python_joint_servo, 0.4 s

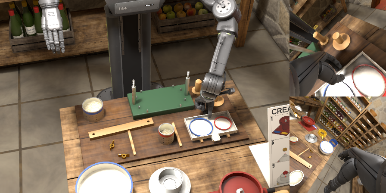R joints 4 128 11 113 113 -54 31, 461 -334 422, 0 0 -100, 100 0 0, 81, tips 13 -10 103, 18 89 104, 3 90 105, -11 90 102, -24 88 86. L joints 88 22 -123 60 116 -73 -149, 570 192 39, 38 1 -93, 93 0 38, 17, tips 13 -25 105, 20 -54 105, 5 -54 105, -8 -34 55, -18 -33 50. Torso joints 681. Base. Camera 1569 -291 1258, -68 15 -72, 22 98 0
right.servo_j([0.064, 2.240, 0.186, 1.979, 1.964, -0.940, 0.543])
right.gripper.move(0.081)
right.move_thumb(0.013, -0.010, 0.103)
right.move_index(0.018, 0.089, 0.104)
right.move_middle(0.003, 0.090, 0.105)
right.move_ring(-0.011, 0.090, 0.102)
right.move_little(-0.024, 0.088, 0.086)
left.servo_j([1.544, 0.378, -2.153, 1.050, 2.018, -1.272, -2.600])
left.gripper.move(0.017)
left.move_thumb(0.013, -0.025, 0.105)
left.move_index(0.020, -0.054, 0.105)
left.move_middle(0.005, -0.054, 0.105)
left.move_ring(-0.008, -0.034, 0.055)
left.move_little(-0.018, -0.033, 0.050)
torso.move(0.681)
base.move(0.000, 0.000, 0.000)

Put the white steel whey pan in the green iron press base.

left.servo_j([1.539, 0.383, -2.147, 1.053, 2.020, -1.262, -2.597])
left.gripper.move(0.005)
left.move_thumb(0.013, -0.031, 0.105)
left.move_index(0.020, -0.048, 0.105)
left.move_middle(0.005, -0.049, 0.105)
